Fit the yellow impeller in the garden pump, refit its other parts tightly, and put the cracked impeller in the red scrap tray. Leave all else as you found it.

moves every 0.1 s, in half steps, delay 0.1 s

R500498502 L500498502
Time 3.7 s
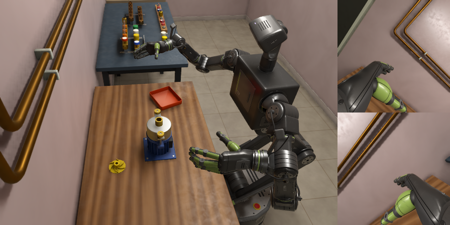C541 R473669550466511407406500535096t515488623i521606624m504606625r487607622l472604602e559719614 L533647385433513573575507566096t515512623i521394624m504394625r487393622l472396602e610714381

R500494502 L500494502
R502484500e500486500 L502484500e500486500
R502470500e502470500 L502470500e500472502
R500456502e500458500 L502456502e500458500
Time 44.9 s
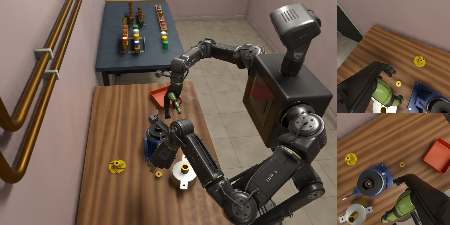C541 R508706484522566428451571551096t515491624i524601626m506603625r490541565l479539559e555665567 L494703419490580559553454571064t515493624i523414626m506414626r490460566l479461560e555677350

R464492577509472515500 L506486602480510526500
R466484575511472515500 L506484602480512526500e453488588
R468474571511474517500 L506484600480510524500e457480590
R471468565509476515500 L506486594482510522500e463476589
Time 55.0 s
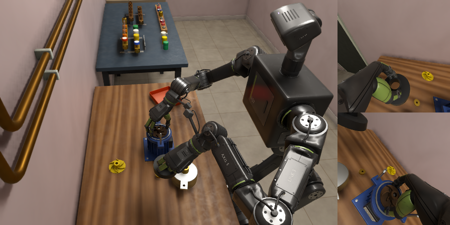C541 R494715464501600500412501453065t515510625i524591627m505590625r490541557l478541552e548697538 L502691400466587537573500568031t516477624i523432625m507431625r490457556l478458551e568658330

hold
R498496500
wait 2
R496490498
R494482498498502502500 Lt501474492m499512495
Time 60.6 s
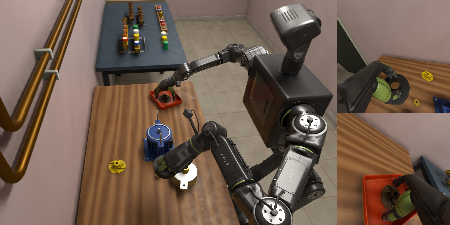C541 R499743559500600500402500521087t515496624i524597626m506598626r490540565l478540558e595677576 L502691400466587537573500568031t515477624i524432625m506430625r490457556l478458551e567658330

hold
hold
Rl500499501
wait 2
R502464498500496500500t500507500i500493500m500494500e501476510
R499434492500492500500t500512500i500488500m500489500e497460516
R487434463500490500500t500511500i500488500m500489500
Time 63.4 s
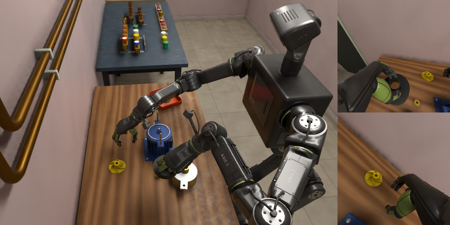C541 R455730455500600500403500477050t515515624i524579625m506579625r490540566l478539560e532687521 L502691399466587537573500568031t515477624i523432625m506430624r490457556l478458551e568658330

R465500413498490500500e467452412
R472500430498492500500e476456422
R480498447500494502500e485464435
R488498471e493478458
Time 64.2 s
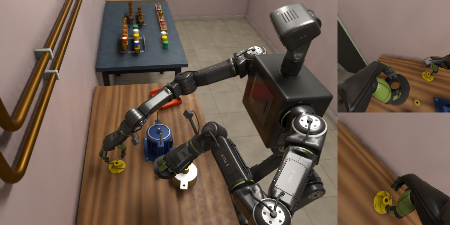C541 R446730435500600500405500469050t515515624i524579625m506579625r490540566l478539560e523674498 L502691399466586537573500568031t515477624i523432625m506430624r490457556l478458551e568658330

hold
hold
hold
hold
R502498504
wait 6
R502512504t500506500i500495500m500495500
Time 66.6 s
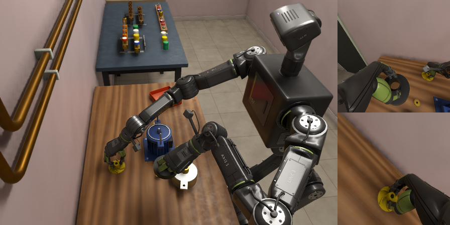C541 R446741436500600500405500469020t515527625i524562626m506562626r490540566l478539560e525678495 L502691399466586537573500568031t515477624i523432625m506430624r490457556l478458551e568658330

Rt501508498i499495498m500497498r500500499l500500499 Lt501474492i499513497
Rt501516495i499490497m500494496r500500497l501500497
Rt502522493i498488496m500491495
R502496504r500500497l501501497
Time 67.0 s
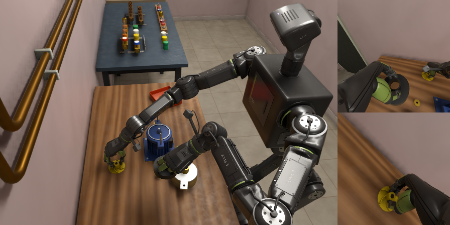C541 R446741436500600500405500469017t515529624i524561625m506561625r490540564l479539558e525678495 L502691399466586537573500568031t514477624i524432626m507430625r490457556l478458551e568658330

R504478506500504500500m499490496r500500497l501500498
R511454507500506500500r500500497l500500498
R527438516500508500500r500500497l500500498
R544432529500510500500
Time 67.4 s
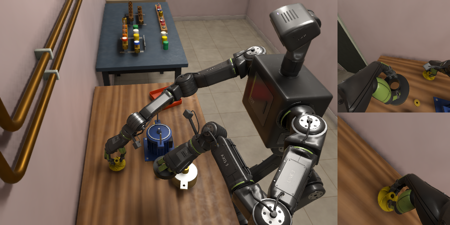C541 R448735437500600500404500472016t515529624i524561625m506560625r490540561l479540555e524677498 L502691399466586537573500568031t514477624i524432626m507430625r490457556l478458551e568658330

R557430536500510500500r500501497l500501498e502496572
R563430539500510500500 Lt504475492
R566432541500512500500
R568432541500512500500t501520493r499501498l500501498
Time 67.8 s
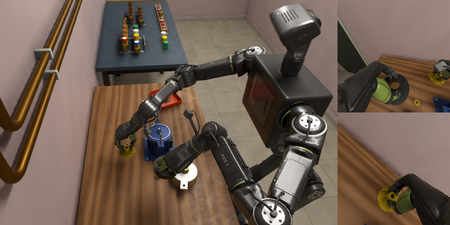C541 R460721444499600500402499480016t515529624i524561625m506560625r490541558l479541553e524675514 L502691400466586537573500568031t514477624i524432626m507430625r490457556l478458551e568658330

R572438542500512498500
R574446544500512498500
R578454548500510498500t501520494r500502499
R582462548500510498500
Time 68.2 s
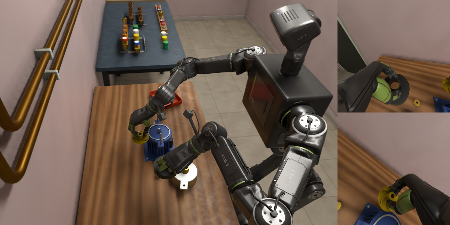C541 R475708453499600500401499489016t515529624i524561625m506560625r490542556l478541551e526672527 L502691399466586537573500568031t515477624i524432626m507430625r490457556l478458551e568658330

R576470546500510498500e517498539
R568476541500510498500e517502533
R548492528502508498500e512504521
R532506518
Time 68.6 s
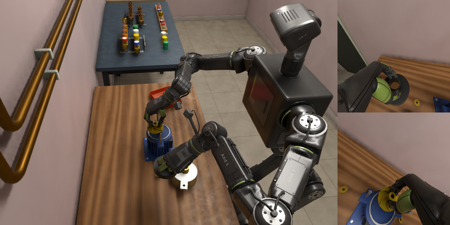C541 R490703463499600499400499496016t515529624i524561625m506560625r490543556l478541551e530671537 L502691400466586537573500568031t515477624i524432626m507430625r490457556l478458551e568658330

R517508509500502498500
hold
hold
hold
hold
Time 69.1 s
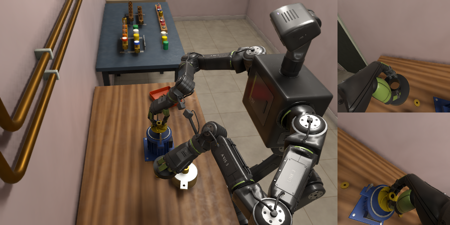C541 R493704464500600500400500498016t515529624i524561625m506560625r490543556l478541551e532672539 L502691400466587537573500568031t515477624i524432626m507430625r490457556l478458551e568658330

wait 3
R502504502498502500500
R502510502 Lt504475493i497514496
R502512502498502500500
R502512502
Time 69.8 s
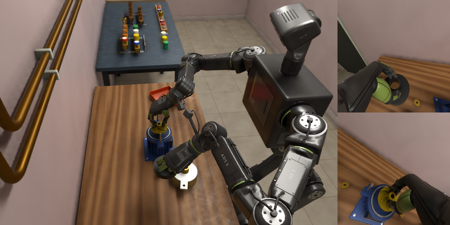C541 R493706464500600499400500499016t515529624i524561625m506560625r490543556l478541551e532673539 L502691400466587537573500568031t515477624i523432626m506430624r490457556l478458551e568658330

R502514502
R502514500
R502516500
R502522500
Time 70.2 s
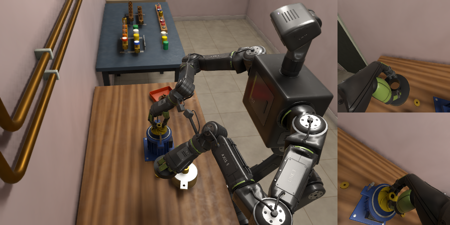C541 R493708464499600498400499499016t515529624i524560625m506560625r490543556l478541551e533674540 L502691400466586537573500568031t516477624i522432626m506430624r490457556l478458551e568658330

R502528502
R502530502
R504528502
R504528502
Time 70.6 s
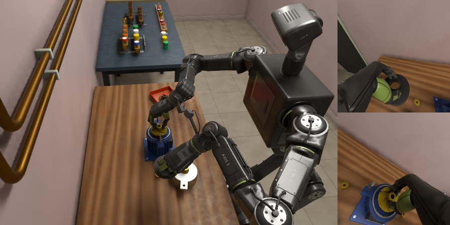C541 R493709464498600498400498499016t514528624i523560625m506559624r490543556l478541551e533675540 L503691400466586537573500568031t516477624i522432626m506430624r490457556l478458551e567658330

Lt502474492i499513496m500512496
hold
hold
R504530502
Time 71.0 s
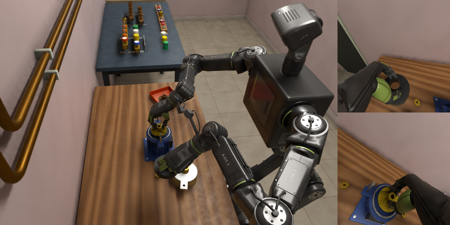C541 R493709464498600498400498499016t514528624i523560625m505559624r490543556l478541551e533675540 L503691400466586537573500568031t515477624i523432626m507430624r490457556l478458551e567658330

R504536502502500496500
R504540504502500494500
R504540502
R504540502502500494500
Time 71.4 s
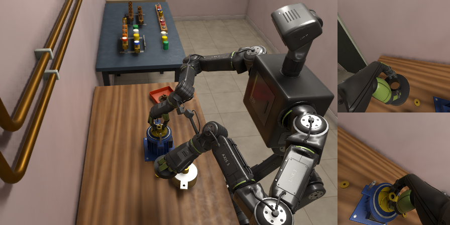C541 R493711464499600498400499499016t514528624i523560625m505559624r490543556l478541551e533675540 L503691400466586537573500568031t515477624i523432625m507430624r490457556l478458551e567658330

R504540502
R504536504501500492500
R504534504501498490500
R504518502
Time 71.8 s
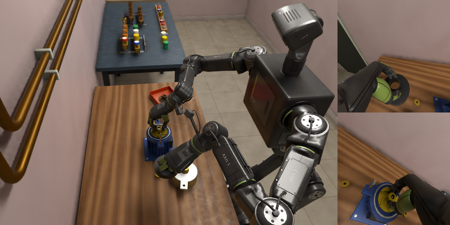C541 R493712464502600497400502500016t514528624i523559625m505559624r490543556l478541551e534676540 L503691400466586537573500568031t515477624i523432625m507430624r490457556l478458551e567658330

R506502502
R506500502
R506500502
hold
